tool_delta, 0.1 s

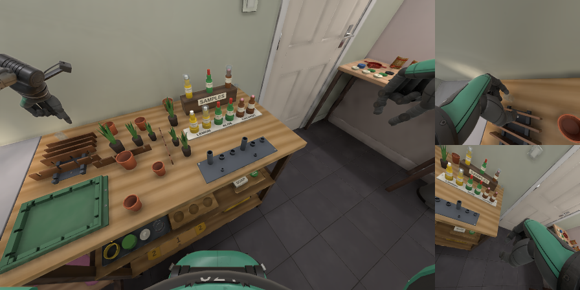R 370 191 258, 0 100 0, -18 0 98, 10, tips 15 29 125, 15 65 125, 6 43 74, -10 40 66, -21 39 59. L -588 348 443, 0 100 0, 90 0 -44, 27, tips 15 -18 124, 15 -76 126, 6 -43 74, -10 -40 66, -22 -39 60. Base. Head 0 42. Camera 463, 0 75 66, 100 0 0

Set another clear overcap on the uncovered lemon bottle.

R500500500500500500499t500500500i500499500m500500500r499500500l500500500 L475463518501500483501t500500500i500500500m500500500r500500499l500500500 B500500500
